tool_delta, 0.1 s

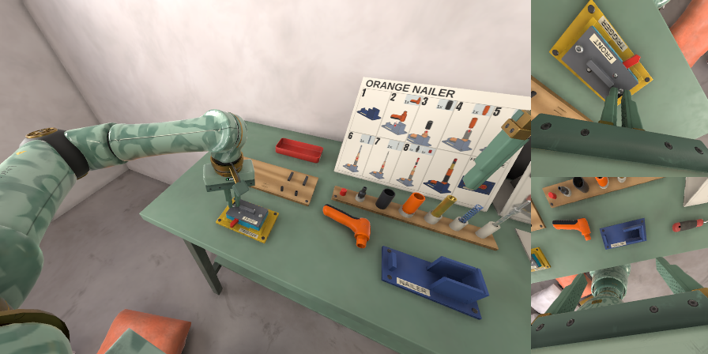R 321 169 154, 0 100 -1, 92 -1 -40, 110. L -85 402 330, -2 100 0, -98 -2 -20, 8. Base. Head 24 43. Camera 448, 0 69 73, 100 0 0

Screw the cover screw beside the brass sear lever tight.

R500500500 L501497501500500551498 B500500500
